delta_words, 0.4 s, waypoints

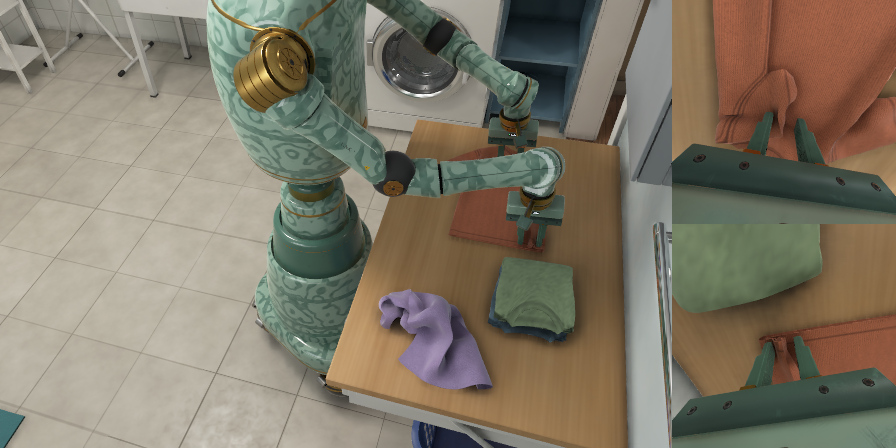R 370 967 829, 8 100 -2, -96 8 28, 28. L 376 963 1079, 7 100 -2, -96 7 28, 31. Base. Camera 1790, -5 73 68, 100 6 0

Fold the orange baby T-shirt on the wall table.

R left 6 away 2 tipaway 1 tipleft 1 open 9 L left 7 away 2 tipleft 1 open 12
